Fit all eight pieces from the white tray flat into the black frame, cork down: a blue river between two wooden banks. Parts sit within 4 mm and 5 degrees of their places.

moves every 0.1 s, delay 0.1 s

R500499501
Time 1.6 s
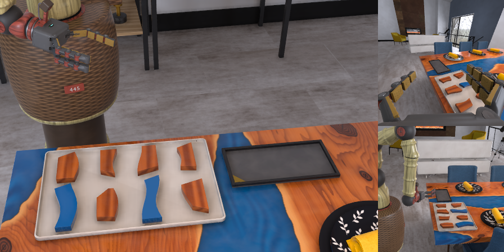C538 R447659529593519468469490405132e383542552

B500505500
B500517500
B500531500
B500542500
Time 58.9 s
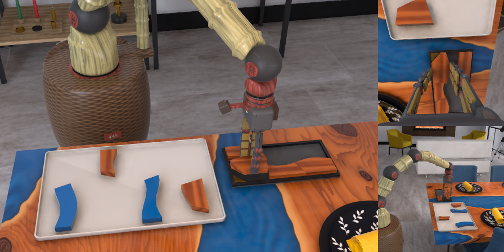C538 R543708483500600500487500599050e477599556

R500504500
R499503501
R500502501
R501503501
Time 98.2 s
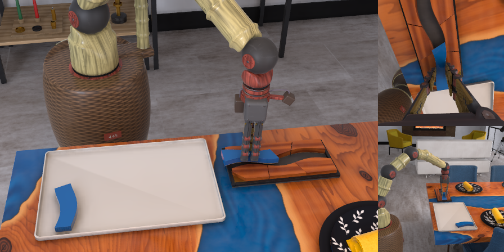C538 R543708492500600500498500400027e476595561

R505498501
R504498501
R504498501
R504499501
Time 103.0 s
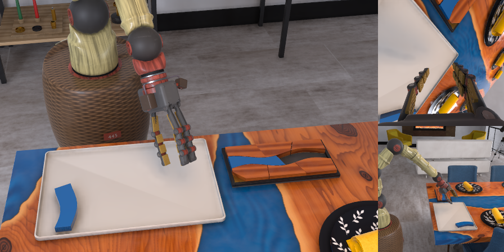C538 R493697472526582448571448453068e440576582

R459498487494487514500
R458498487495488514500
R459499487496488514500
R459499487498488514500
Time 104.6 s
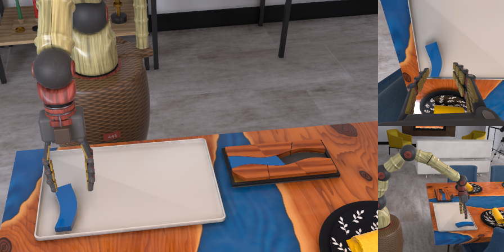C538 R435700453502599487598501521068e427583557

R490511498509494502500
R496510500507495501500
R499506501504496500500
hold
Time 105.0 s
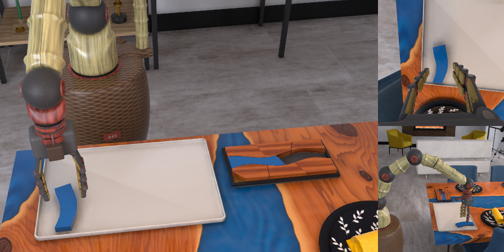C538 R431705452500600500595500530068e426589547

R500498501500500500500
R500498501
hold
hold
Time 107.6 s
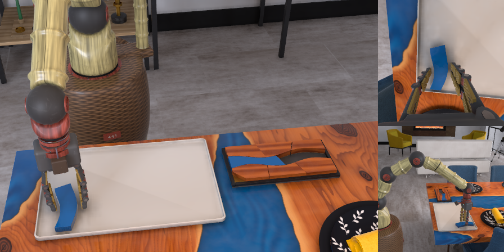C538 R432714452500600500595500530049e427593544

hold
hold
hold
hold
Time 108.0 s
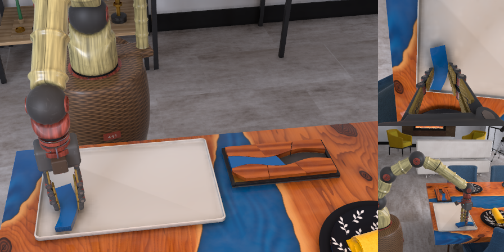C538 R432714452500600500595500530040e427593544

hold
hold
R500488501500499500500
R502477502500497500500
R513469505499493500500
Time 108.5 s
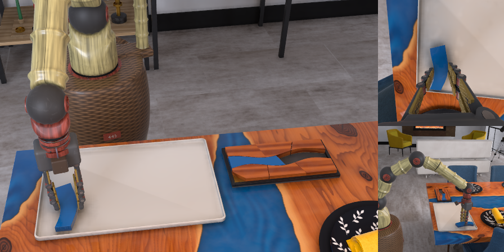C538 R432711452500600500595500531040e427591545

R526471510500488500500
R540481514500485501500
R549493516500484500500
R553499517500484500500
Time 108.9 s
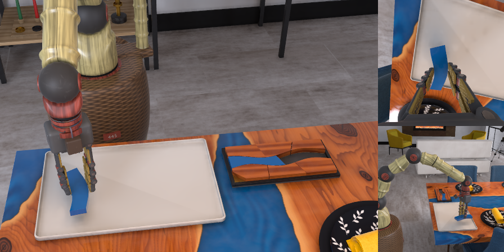C538 R442702456500600500589500545040e431587550

R553498518500484499500
R553497519500484499500
R553497518501484499500
R552498518501484500500
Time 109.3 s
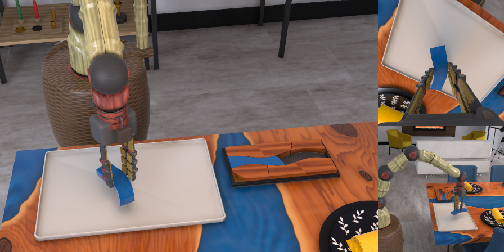C538 R468702464500600500574501567040e442586555

R552499517500483499500
R552498517500483499500
R552497518500484499500
R552498518500484499500
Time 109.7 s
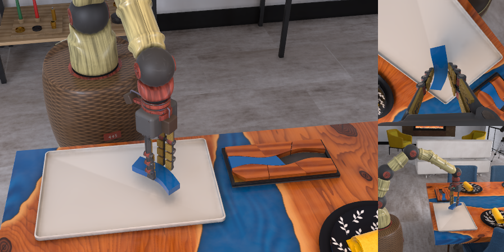C538 R488702471499600500557500582040e449586557

R551498518500484499500
R551498517500484499500
R551498517500484499500
R551499518500483499500
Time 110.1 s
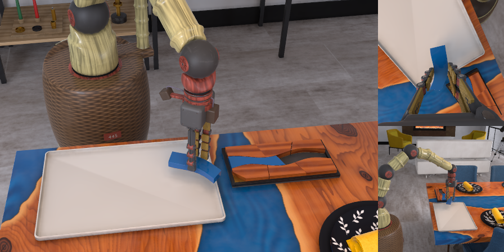C538 R511702478499600500536501593040e459588559

R551498517500483499500
R551497517500484499500
R551497517500484499500
R551498518500484499500
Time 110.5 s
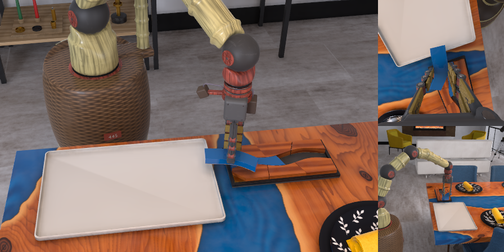C538 R533702486499600500512500599040e470592560

R551498517500484499500
R549499517500485499500
R545500516500486499500
R539502513500487499500
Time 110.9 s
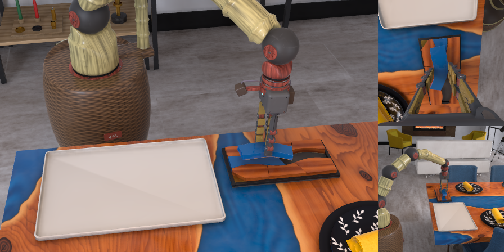C538 R556702493499600500488500599040e482599561

R531505511500489499500
R520508507500492499500
R510509505500495499500
R503505502
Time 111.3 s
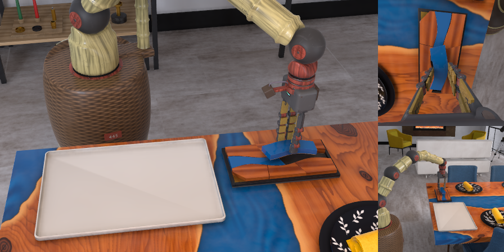C538 R570705498500600500472500596040e491605561

R499500501500499500500
hold
hold
hold
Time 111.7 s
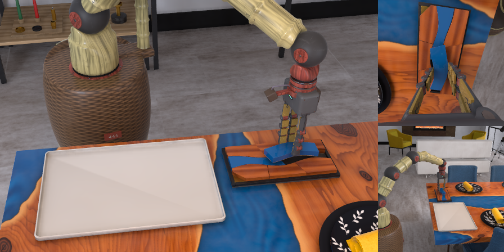C538 R571707498500600500470500595040e492607561

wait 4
R497498500
hold
hold
hold
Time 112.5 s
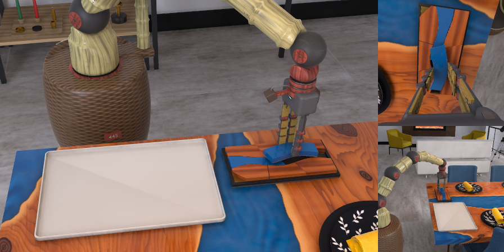C538 R571707498500600500470500595040e492607561

R500497501
R502498501
R504498501
R505499502
R505498502
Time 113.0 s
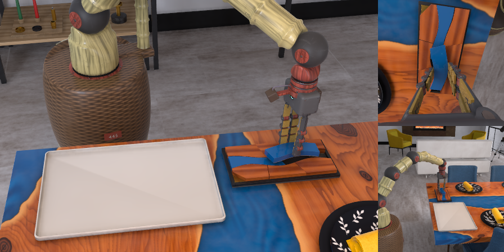C538 R572707498500600500470500595040e493607561

R504498502
R504498501
R504498501
R505498501
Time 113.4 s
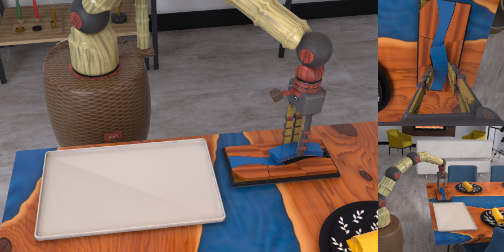C538 R574707499500600500470500595040e494609561

R505498501
R504499502
R504499502
R504498501
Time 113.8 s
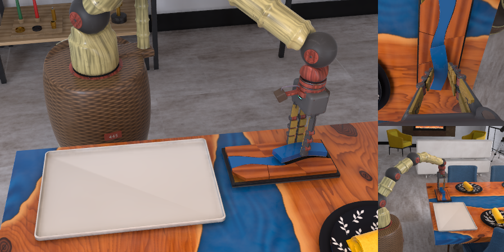C538 R577708499500600500470500595040e496611561

R504498501
R504499501
R503499501
R501499501
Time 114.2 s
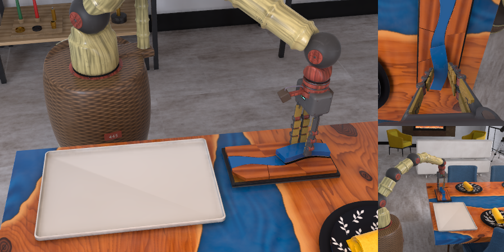C538 R579708499500600500470500595040e497613560

R499500501
R498502501
R498503501
R497503501
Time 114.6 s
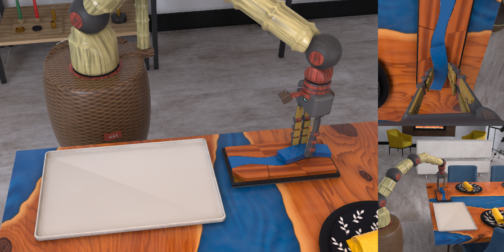C538 R580709499500600500470500595040e498613560

R496505500
R497504500
R497502500
hold
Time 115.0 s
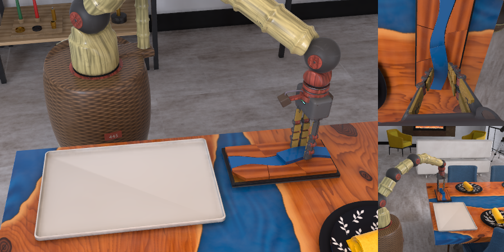C538 R580712499500600500470500595040e498614560

R498499500
R498499500
hold
hold
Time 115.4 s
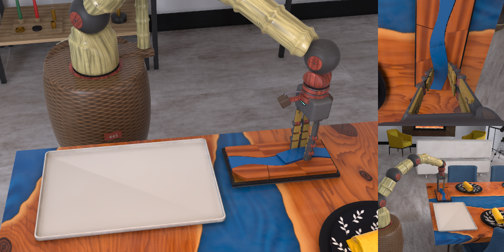C538 R580712499500600500470500595040e498614560

hold
R497498500500500500510
R497498500500500500508
hold
hold
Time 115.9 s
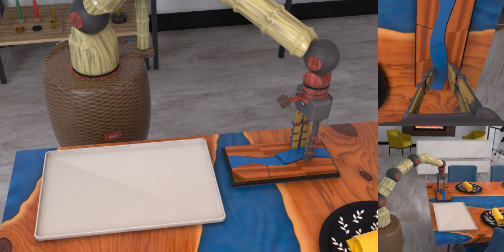C538 R580712499500600500470500595040e498614560

hold
hold
R499497501500500500540
R499489501500500500540
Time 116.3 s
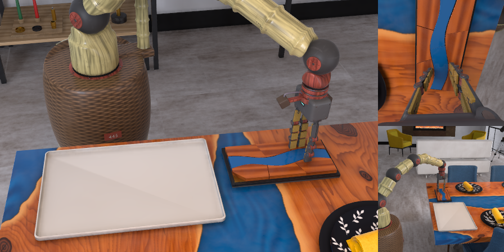C538 R579712499500600500470500595048e498614560

R499479501499500499540
R498471502496500495540
R496468503493500491539
R493470504491500487500
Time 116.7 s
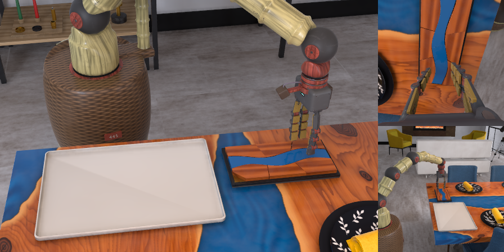C538 R579704499505600496470505595062e495609562

R492475504490500486500
R491480505489500486500
R491482506489500486500
R489483507490500486500
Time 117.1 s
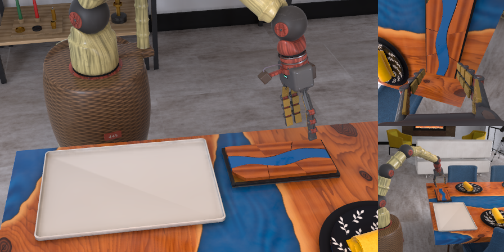C538 R576694501528594479474528592090e478589574

R487483507491500487500
R486484508492500489500
R487485508493500491500
R487486508495500494500
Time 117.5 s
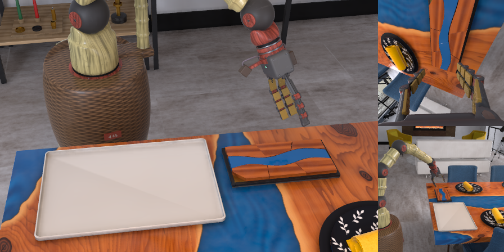C538 R571688504542585469480542589090e468583581

R488487507497500496500
R492491504
hold
hold
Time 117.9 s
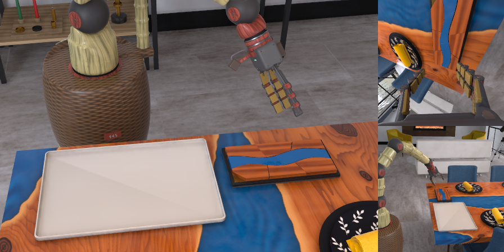C538 R567684506546582466482546587090e462578586

hold
hold
hold
hold
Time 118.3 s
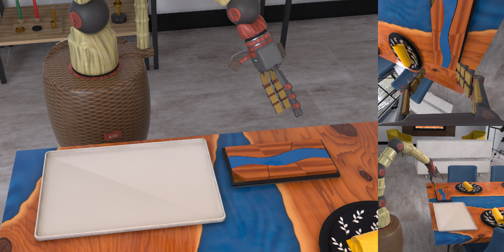C538 R568685506546582466482546587090e462579586

R499498501
hold
hold
hold
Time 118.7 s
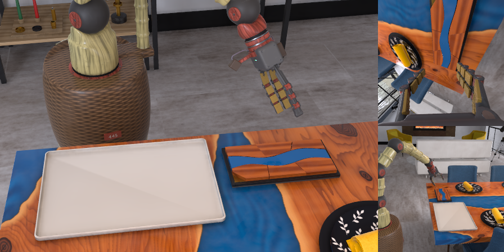C538 R568685506546582466482546587090e462579586

hold
hold
hold
hold
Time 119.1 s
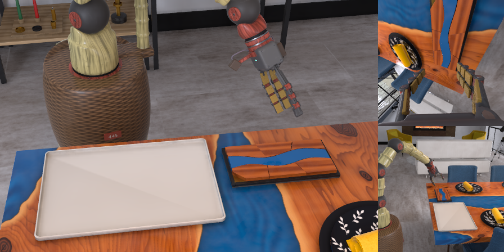C538 R568685506546582466482546587090e462579586

done
